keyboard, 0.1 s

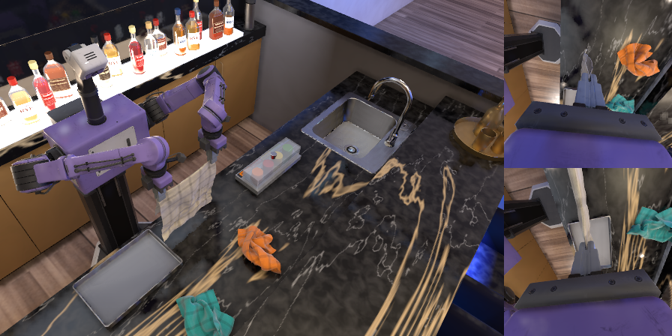R -226 938 721, 0 100 0, 75 0 -66, 3. L -70 936 901, -1 100 0, 76 0 -66, 3. Base. Camera 1261, 6 73 68, 100 -8 0

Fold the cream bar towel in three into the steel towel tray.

R> a12 r2 s9 x3 L> a11 r2 s9 z2
